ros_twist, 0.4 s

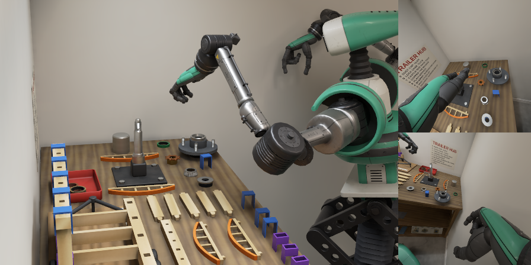R 328 -266 1125, -6 25 -97, 97 25 1, 36, tips 15 11 125, 15 82 126, 7 44 74, -10 40 66, -22 39 59. L 471 258 1115, -7 -25 -97, -97 25 0, 0, tips 64 -96 80, 23 -80 105, 5 -84 111, -13 -78 106, -31 -69 91. Base. Camera -156 1719 1541, 37 -87 -31, -92 -40 2

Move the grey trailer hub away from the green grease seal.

right_twist: {linear: {x: 0.000, y: 0.001, z: 0.000}, angular: {x: 0.00, y: 0.00, z: 0.00}}
right_gripper: {position: 0.037}
right_thumb: {thumb_x: 0.000, thumb_y: 0.000, thumb_z: 0.000}
right_index: {index_x: 0.000, index_y: 0.000, index_z: 0.000}
right_middle: {middle_x: 0.000, middle_y: 0.000, middle_z: 0.000}
right_ring: {ring_x: 0.000, ring_y: 0.000, ring_z: 0.000}
right_little: {little_x: 0.000, little_y: 0.000, little_z: 0.000}
left_twist: {linear: {x: 0.000, y: 0.001, z: 0.000}, angular: {x: 0.00, y: 0.00, z: 0.00}}
left_gripper: {position: 0.000}
left_thumb: {thumb_x: 0.000, thumb_y: 0.000, thumb_z: 0.000}
left_index: {index_x: 0.000, index_y: 0.000, index_z: 0.000}
left_middle: {middle_x: 0.000, middle_y: 0.000, middle_z: 0.000}
left_ring: {ring_x: 0.000, ring_y: 0.000, ring_z: 0.000}
left_little: {little_x: 0.000, little_y: 0.000, little_z: 0.000}
cmd_vel: {linear: {x: 0.000, y: 0.002}, angular: {z: 0.003}}
